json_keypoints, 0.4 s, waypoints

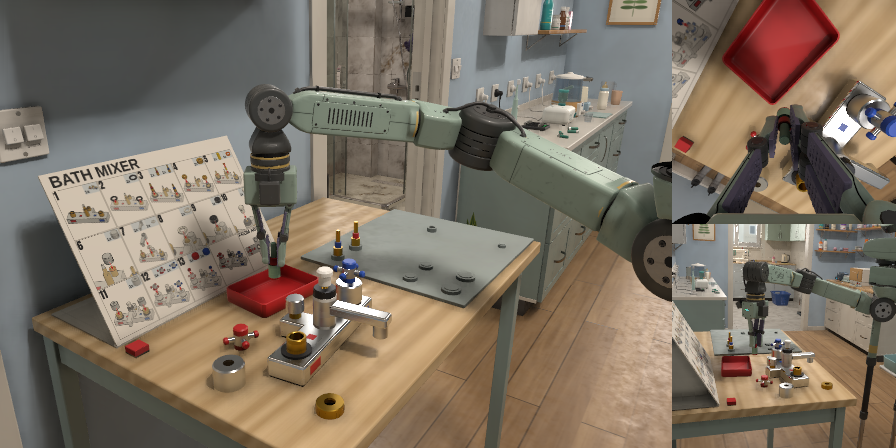R 834 15 127, 0 0 -100, -90 -43 0, 13. Base. Camera 404 788 495, 35 -87 -34, -93 -38 0
{"arm": {"points": [834.1, 14.5, 246.6, 848.5, 22.0, 126.6, 819.0, 8.1, 126.6]}, "base": [0.0, 0.0, 0.000]}

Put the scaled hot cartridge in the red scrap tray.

{"arm": {"points": [864.2, -22.0, 223.0, 874.8, -20.3, 103.1, 854.9, -24.4, 103.0]}}
